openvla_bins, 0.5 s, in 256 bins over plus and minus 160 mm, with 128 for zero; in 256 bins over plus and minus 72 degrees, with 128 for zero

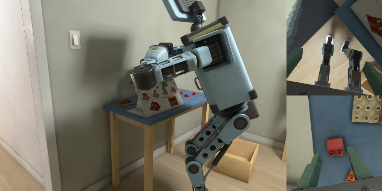R -8 15 1659, 11 98 19, -85 -1 52, 47. L 124 -61 1250, 0 97 26, 17 -25 95, 110. Base. Camera 492, 1 -97 -26

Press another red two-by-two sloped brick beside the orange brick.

128 144 132 128 128 128 109 128 128 128 128 128 128 255 128 128 128
